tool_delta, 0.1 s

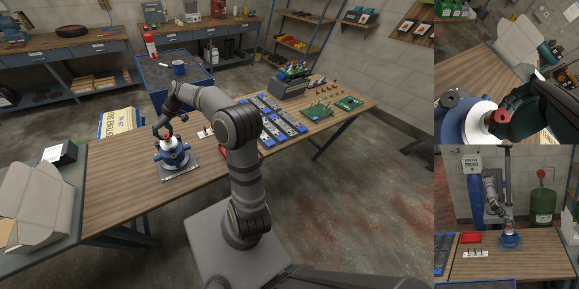R -228 474 430, 2 100 1, -93 2 -36, 23, tips 16 19 105, 20 54 105, 5 55 105. Base. Camera 659, 0 78 63, 100 0 0

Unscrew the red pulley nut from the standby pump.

R498500499498500421486t498504499i500499499m500499499 B500500500
